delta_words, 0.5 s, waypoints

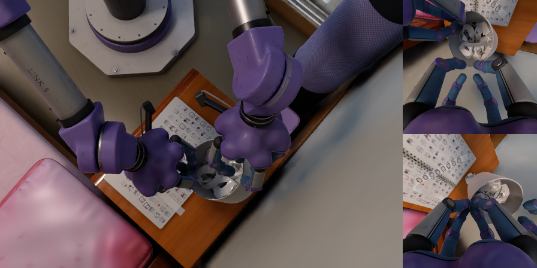R -40 867 55, 48 87 -10, 64 -42 -64, 1, tips 0 -10 179, 11 1 179, 1 11 179, -10 0 178. L 79 782 57, -4 91 -42, -19 40 89, 31, tips 0 25 179, 26 0 179, 1 -25 179, -25 0 179. Camera 1050, -1 99 16, 100 1 0

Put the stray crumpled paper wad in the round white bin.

R right 9 up 4 away 23 tipaway 9 cw 6 tipright 2 close 1t503530478i454491456m496457462r537503470 L left 10 up 3 near 20 tipaway 4 cw 2 tipright 6 close 1t500500500i500500500m500500500r501500500
